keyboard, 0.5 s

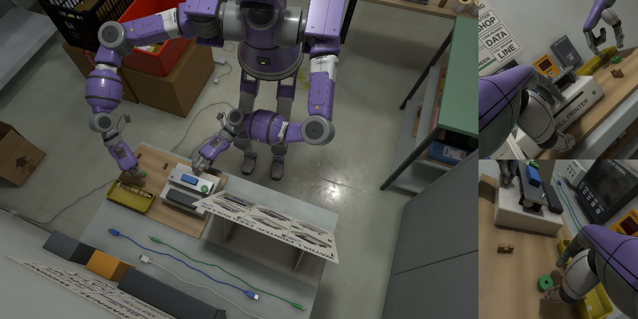R -445 1029 486, 5 100 -7, 53 -8 -84, 22, tips 15 21 125, 15 73 126, 6 43 74, -10 40 66. L -199 1034 496, -36 85 -39, 58 53 62, 60, tips 15 -10 124, 24 -85 125, 6 -84 125, -10 -40 66. Base. Camera 1086, -5 89 45, 100 6 0

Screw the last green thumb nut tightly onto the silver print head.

R> d1 f29 w2 i3 j2 x1 L> x1
